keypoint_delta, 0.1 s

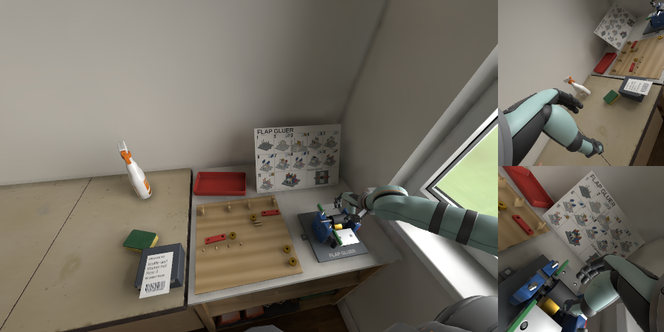R 348 545 388, 3 100 1, -17 -1 99, 41, tips 13 12 104, 18 66 105, 4 66 106. L -468 278 61, 0 100 0, -14 0 -99, 64, tips 13 -1 104, 17 -78 106, 3 -77 105. Base. Head -22 36. Camera 1398, 3 66 75, 100 -4 0

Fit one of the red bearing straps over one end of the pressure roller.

R470488509497501511502501487t501512499i499493499m500496499 L500500500t500500500m500500500 B500500500 E501500
